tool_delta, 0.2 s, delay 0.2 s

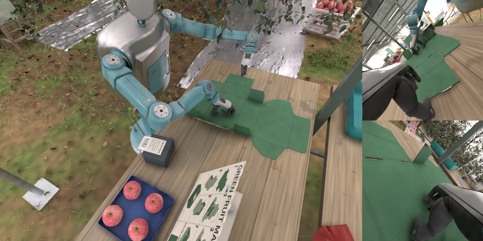R 178 811 682, -1 100 -5, 99 0 -13, 30, tips 15 16 107, 16 78 107, 6 44 74. L 343 787 989, -5 98 -17, 31 18 93, 30, tips 16 -16 107, 16 -78 108, 6 -44 74. Base. Camera 810, -5 78 63, 100 6 0

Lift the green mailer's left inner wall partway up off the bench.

R499500513500500500501t504499501i500501502m500500499 L497498512500501500501t500500500i500500500m500500500 B500500500
